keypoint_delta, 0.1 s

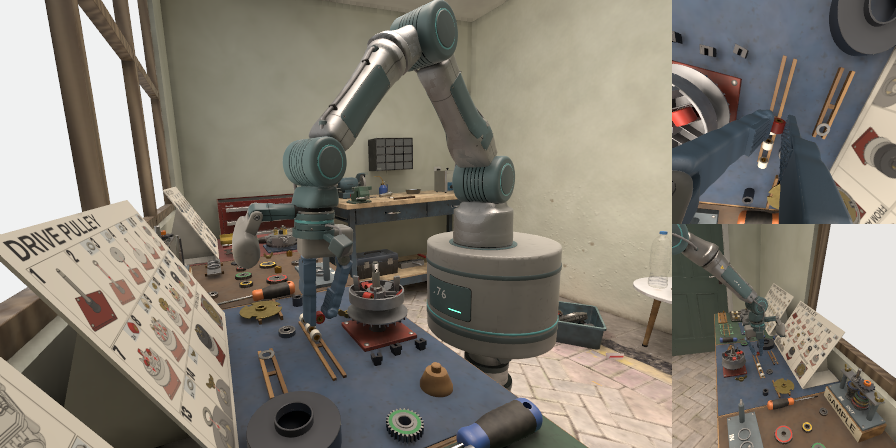R -48 233 504, -6 100 -2, -94 -6 -33, 15. Base. Camera 300, -1 16 99, 100 5 0

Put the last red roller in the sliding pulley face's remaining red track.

R502437500496499497503499505 B500500500
